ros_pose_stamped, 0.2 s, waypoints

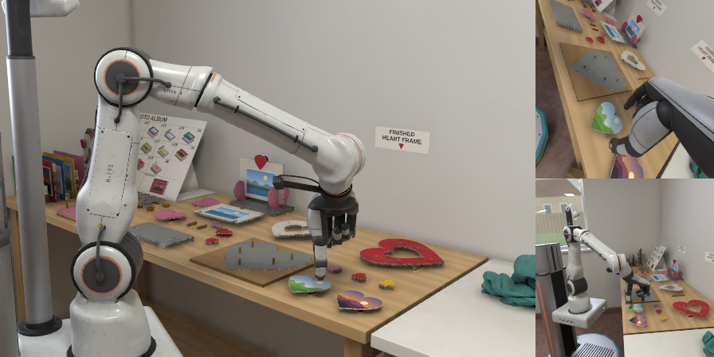R 505 -33 851, 0 2 -100, 46 89 1, 53, tips 22 15 177, 22 118 178, 9 62 106, -14 57 94, -30 56 84. Base. Camera -134 -1130 1310, 41 89 -21, 91 -42 1
pose: {position: {x: 0.5046, y: -0.0327, z: 0.8506}, orientation: {x: -0.237, y: -0.971, z: -0.008, w: 0.001}}
gripper: {position: 0.0535}
thumb: {thumb_x: 0.0217, thumb_y: 0.0149, thumb_z: 0.1766}
index: {index_x: 0.0217, index_y: 0.1176, index_z: 0.1784}
middle: {middle_x: 0.0087, middle_y: 0.0619, middle_z: 0.1056}
ring: {ring_x: -0.0141, ring_y: 0.0571, ring_z: 0.0938}
little: {little_x: -0.0300, little_y: 0.0558, little_z: 0.0843}
base: {forward: 0.0000, left: 0.0000, turn_left: 0.000}

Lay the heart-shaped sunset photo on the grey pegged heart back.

pose: {position: {x: 0.5262, y: -0.0829, z: 0.8474}, orientation: {x: -0.239, y: -0.971, z: -0.003, w: 0.000}}
thumb: {thumb_x: 0.0217, thumb_y: 0.0140, thumb_z: 0.1765}
index: {index_x: 0.0217, index_y: 0.1178, index_z: 0.1779}
middle: {middle_x: 0.0085, middle_y: 0.0617, middle_z: 0.1060}
ring: {ring_x: -0.0138, ring_y: 0.0571, ring_z: 0.0943}
little: {little_x: -0.0295, little_y: 0.0559, little_z: 0.0843}
base: {forward: 0.0001, left: -0.0003, turn_left: 0.000}
